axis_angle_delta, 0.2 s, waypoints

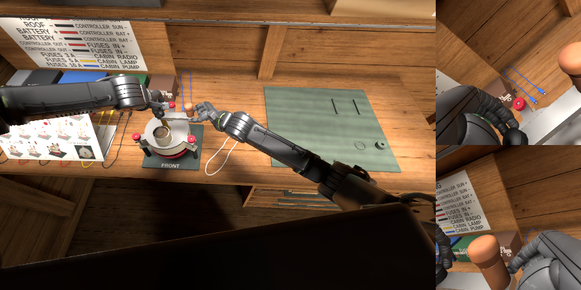R 540 20 1054, 16 85 -50, 98 -19 0, 9, tips 13 24 104, 13 54 105, 5 38 52, -9 36 47, -18 35 43. L 557 122 1073, -1 0 -100, -99 15 1, 23, tips 13 -22 105, 20 -57 105, 6 -58 105, -8 -34 54, -18 -33 48. Base. Camera 120 -9 1569, 49 -7 -87, -15 -99 0

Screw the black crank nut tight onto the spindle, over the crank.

right position: 0.0 -0.1 0.0; gripper: 0.0; thumb: 0.4 3.0 -1.3; index: 0.5 -3.1 -1.6; middle: 0.0 0.0 0.0; ring: 0.0 0.0 0.0; little: 0.0 0.0 0.0
left position: 0.1 -0.1 0.1; rotation: 0.21 -0.90 -0.38 0.8; gripper: 1.7; thumb: 0.0 -0.3 0.0; index: 0.0 0.3 0.0; middle: 0.0 0.0 0.0; ring: 0.0 0.0 0.2; little: 0.0 0.0 0.2
base: 0.0 0.0 0.0
